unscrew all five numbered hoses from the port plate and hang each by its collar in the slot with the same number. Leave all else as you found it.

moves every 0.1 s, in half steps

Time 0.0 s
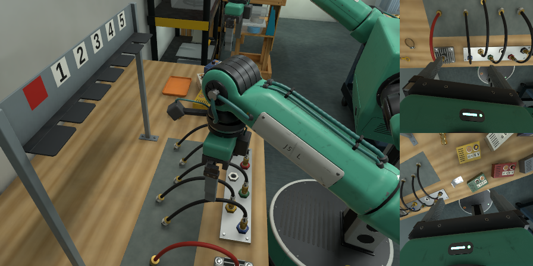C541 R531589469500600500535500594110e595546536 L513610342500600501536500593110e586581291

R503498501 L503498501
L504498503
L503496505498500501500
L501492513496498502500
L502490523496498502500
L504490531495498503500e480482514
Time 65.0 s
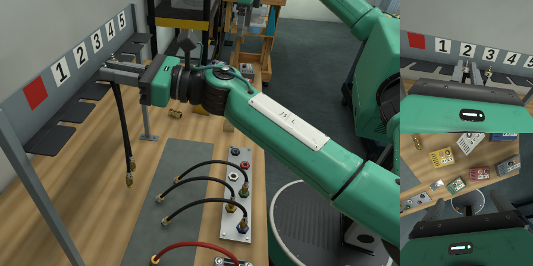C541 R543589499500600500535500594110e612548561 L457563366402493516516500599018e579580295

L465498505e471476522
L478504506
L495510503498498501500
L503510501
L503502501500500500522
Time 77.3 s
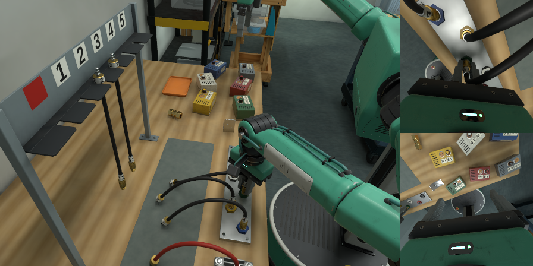C541 R544589499500600500535500594110e613548561 L537657371500600500435500576017e583588292

L504500503501422502500
L504500503501450502500
L502500504500478500500
L502500504500494500500
hold
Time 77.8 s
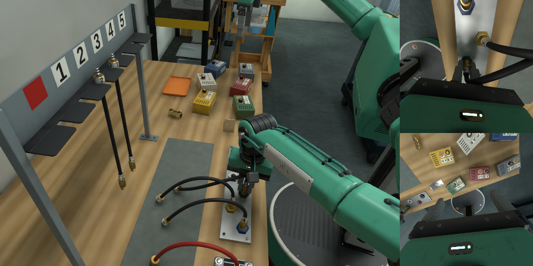C541 R544588499500600500535500594110e613548561 L537657371500600500406500533017e583588292

hold
L502500504500548500513
L502500504500594500500
L504500503500608500500
L503498501500610500500e499494503
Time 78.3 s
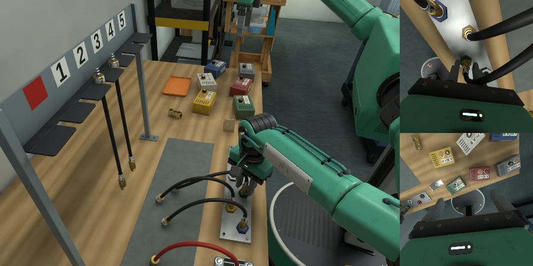C541 R543589500500600500535500594110e613548561 L537657372500600500437500578030e583588292

Re496508500 L502498499499610498500
L502498499499608498500
L503498501499608498500e497496504
L503498501500610500500
L503496501500610500500
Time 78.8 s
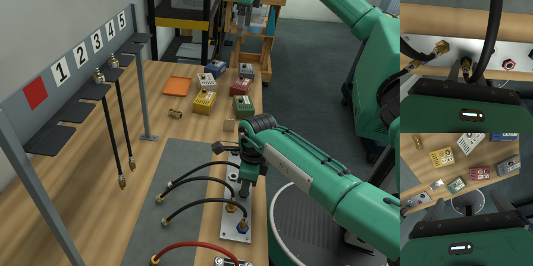C541 R543588499500600500535500594110e612548561 L537657372500600500526500597030e583588292

L503498501499610498500
L503498501499608498500
L501498502500608500500e497494504
L503498501500610500500
L503496501498606501500
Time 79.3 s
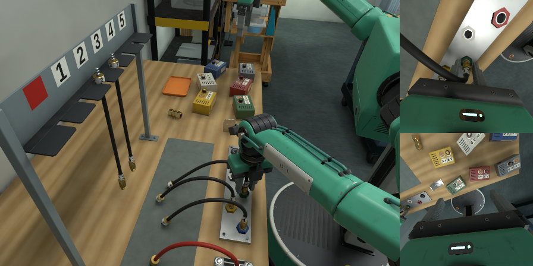C541 R544588499500600500535500594110e612548561 L537657372500600500599500515030e583588292

L503498501498578501500
L503498501500540500470
L503498501500476500500
L503498501500418500500
L502498499501396502500
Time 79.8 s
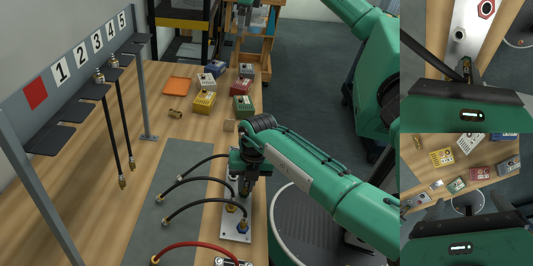C541 R544588499500600500535500594110e612548561 L537657372500600500600500508017e583588292

L503498501499392503500e499496503
L503498501499390503500
L503498501501390502500
L503500501501392502500
L503500501499390503500
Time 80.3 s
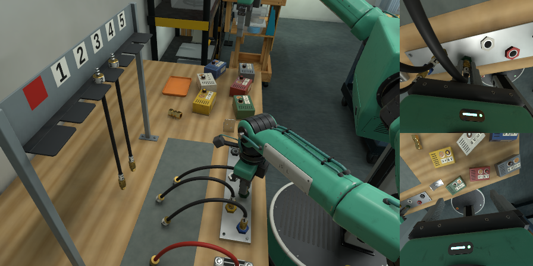C541 R543588499500600500535500594110e612548561 L537657372500600500544500590017e583588292

L503500501499390503500e497494504
L504500503499390503500
L504500503499390503500
L504500503499390503500
L504500503499392503500
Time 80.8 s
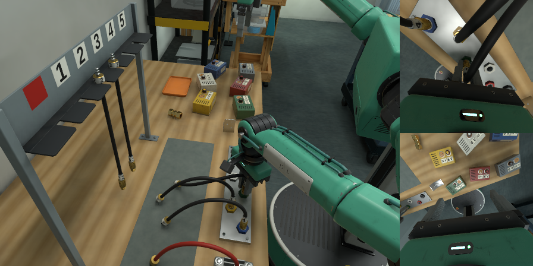C541 R544588499500600500535500594110e612548561 L537657371500600500443500582017e583588292

L504500503499398503500
L504500503501420502500
L504500503501458502513
Re498502496 L502500504500524500500e495492503
L502498504500582500500
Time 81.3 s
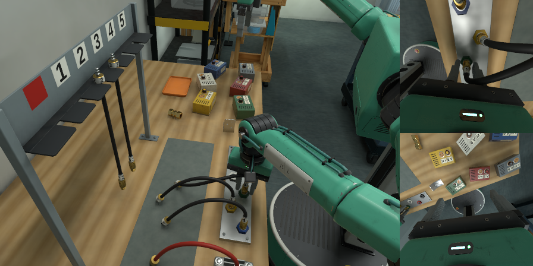C541 R544589500500600500535500594110e613548561 L537658372500600500412500548030e583588292

L503496501500606500500
L504500498499610498500
L502498499499608498500
L501498502499608498500
L502498504500608500500e497492504
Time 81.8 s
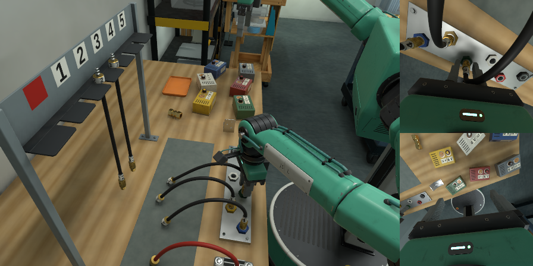C541 R543588499500600500535500594110e612548561 L537657372500600500495500600030e583588292

L503498501500608500500
L503498501500610500500
L503498501497610499500
L503498501497608499500
L503498501499608498500
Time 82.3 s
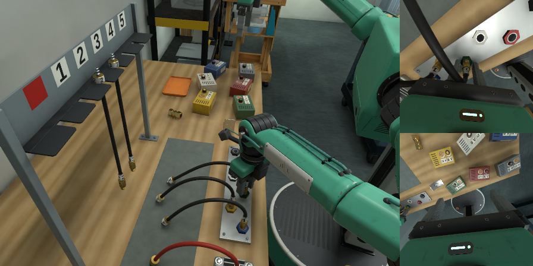C541 R544588499500600500535500594110e612548561 L537657372500600500584501554030e583588292

L503498501499610498500
Re499502498 L501498502500604500500e496494502
L503498501500578500500
L503496501500548500500
L503498501500522500500
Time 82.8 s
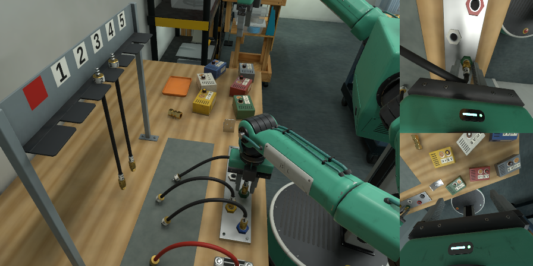C541 R544588499500600500535500594110e613548561 L537657372500600500597500476030e583588292

hold
L503498501498500501500
hold
L503498501500492500470
L503498501500454500500
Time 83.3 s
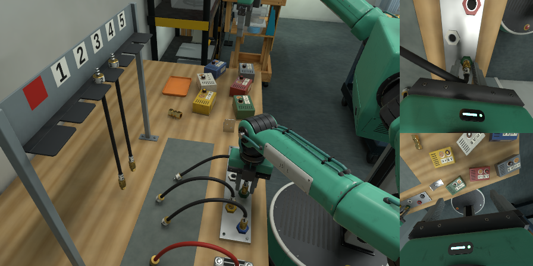C541 R544588499500600500535500594110e613548561 L537657372500600500597500476028e583588292

L503498501501412502500
L503498501499394503500
L503498501499392503500
L503498501501392502500e497496504
L503498501501390502500
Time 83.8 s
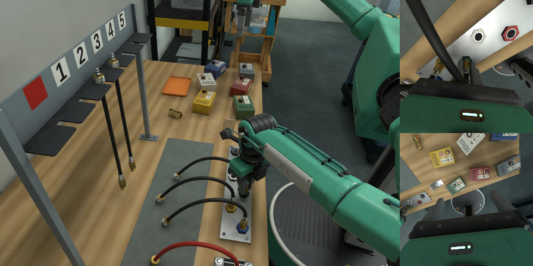C541 R543588499500600500535500594110e613548561 L537657372500600500583500556017e583588292

L503498501501392502500
L503498501499390503500
L503498501499390503500
L504498503499390503500
Re498502496 L504498503499392503500e495494503
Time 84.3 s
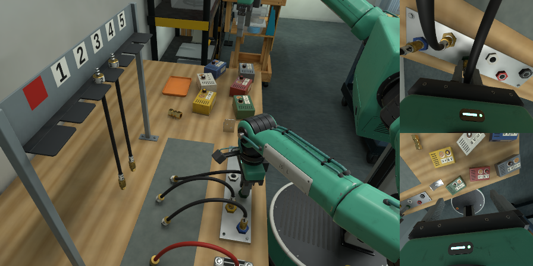C541 R543588499500600500535500594110e613548561 L537657371500600500482500598017e583588292

L504498503499392503500
L504498503499390503500
L504498503499394503500
L504498503501420502500
L504500503501460502513
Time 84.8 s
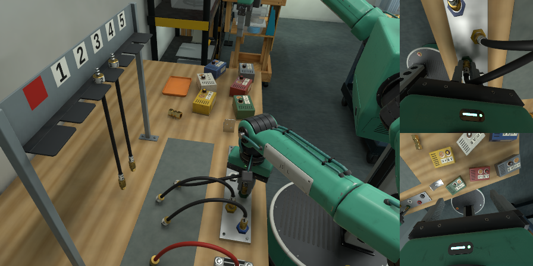C541 R544588499500600500535500594110e613548561 L537657371500600500409500543017e583588292

L502500504500524500500
L502498504500582500500e497492504
Re494510501 L503498501500606500500
L502498499500610500500
L502500499499610498500
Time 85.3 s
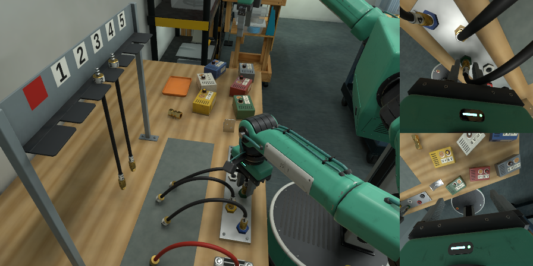C541 R544588499500600500535500594110e612549561 L537657372500600500456500590030e583588292

L503498501499608498500
L503498501499610498500
L503498501500610500500
L503498501500608500500e495494504
L503498501499608498500
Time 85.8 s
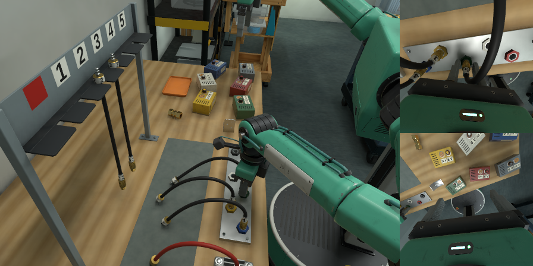C541 R544588499500600500535500594110e612548561 L537657372500600500555500584030e583588292

L501498502498610501500
L503498501500610500500
L503498501499608498500
L503498501499604498500
L501498502500578500500
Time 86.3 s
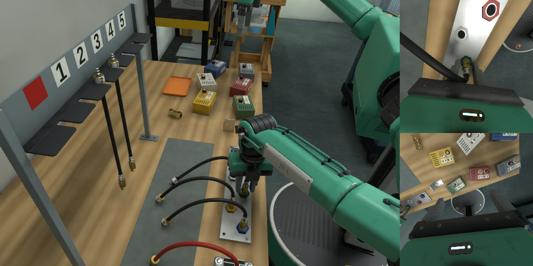C541 R544588499500600500535500594110e612548561 L537657372500600500600500496030e583588292

L503498501498542501470
Re499502498 L503498501499478503500e496492502
L503498501501418502500
L503498501501394502500
L503498501501390502500
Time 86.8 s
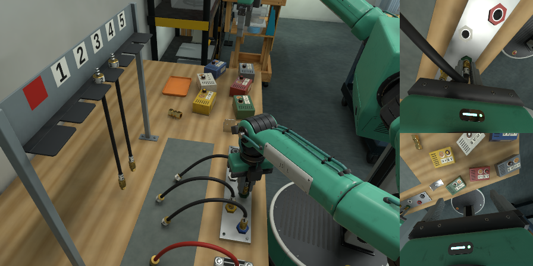C541 R544588499500600500535500594110e612548561 L537657372500600499596500529017e583588292

L503498501501392502500
L503498501501392502500
L503498501501390502500
L503498501499390503500e499496503
L503498501500392504500
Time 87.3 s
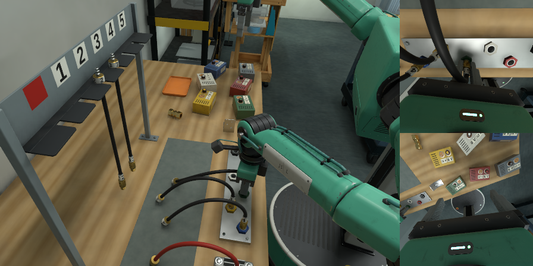C541 R544588499500600500535500594110e612548561 L537657371501600500523500597017e583588292

L503498501500396504500
L503494501500422500500
L504490503500452500500
L504490503500476500500
hold
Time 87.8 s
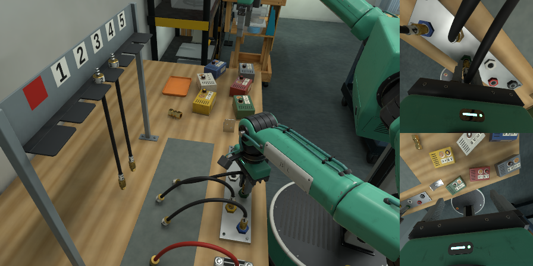C541 R543588499500600500535500594110e612548561 L537656372500600499462501593017e583588292

hold
hold
L500490500501516502500
L497482504498528501500
L476488520483520501500e442466536
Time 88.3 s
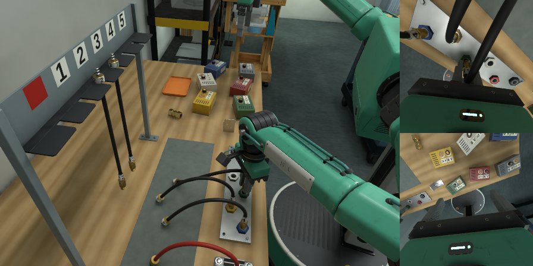C541 R544588499500600500535500594110e612548561 L537655372500600499472501596017e583588292

L456498534469506504500e397442572
L458516528463500506500
L475530512464500508500
L492524502478500506500e454502543
L502508499494500501513e485514511
